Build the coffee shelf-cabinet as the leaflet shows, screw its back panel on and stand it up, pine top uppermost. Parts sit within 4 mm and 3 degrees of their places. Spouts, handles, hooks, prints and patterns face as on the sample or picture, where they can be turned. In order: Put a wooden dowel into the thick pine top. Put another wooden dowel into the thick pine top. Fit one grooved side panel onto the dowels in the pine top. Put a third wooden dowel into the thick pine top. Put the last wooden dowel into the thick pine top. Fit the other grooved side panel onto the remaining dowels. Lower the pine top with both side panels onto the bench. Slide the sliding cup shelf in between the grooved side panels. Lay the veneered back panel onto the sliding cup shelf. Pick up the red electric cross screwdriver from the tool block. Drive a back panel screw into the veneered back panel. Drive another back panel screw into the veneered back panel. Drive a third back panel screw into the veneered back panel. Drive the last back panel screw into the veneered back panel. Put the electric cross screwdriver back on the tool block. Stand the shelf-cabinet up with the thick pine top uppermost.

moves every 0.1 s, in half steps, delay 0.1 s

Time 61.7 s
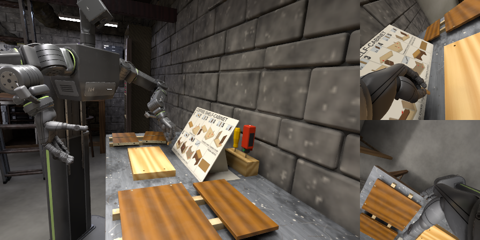C511 R435545373589542516459591492081t513490603i518589604m503590605r489590602l476588586e332502380 L490577500504600498418505556000t513466603i520455605m505454604r492465549l482467544e469515588

L493518363498524499500
L495518362497524501500e541540379
L500520367500522500500e534530378
L501518372500522500500e527522383
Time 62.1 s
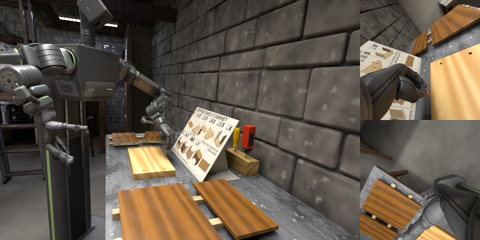C511 R435545373589542516459591492081t513490603i518589604m503590605r489590602l476588586e332502380 L489581476504600497427505568000t513466603i520455605m505454604r492465549l482467544e477525568

L501516390498518499500e517518398
L502512413498514499500
L502508445
L502504474498504499500
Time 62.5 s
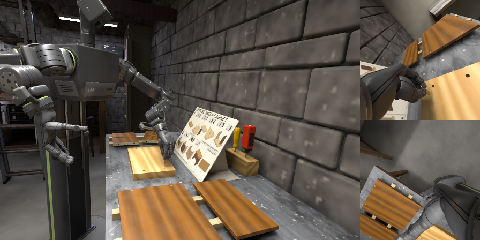C511 R435546372589542517459591492081t513490603i518589604m503590605r489590602l476588586e332502380 L489584455504600497435505576000t513466603i520455605m505454604r492465549l482467544e481528549

hold
hold
hold
L499498502
